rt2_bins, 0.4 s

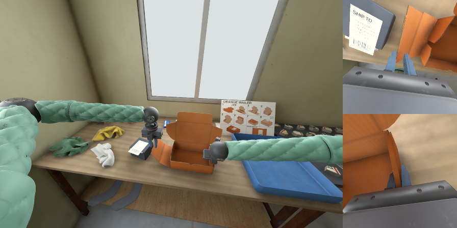R 706 -78 27, 52 5 -85, 10 -100 0, 10. L 621 268 129, -1 0 -100, 10 -100 0, 20. Base. Camera 151 27 627, 85 23 -48, 26 -96 0

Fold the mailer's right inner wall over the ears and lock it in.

0 131 96 128 128 128 128 237 127 127 129 128 128 128 208 128 128 128
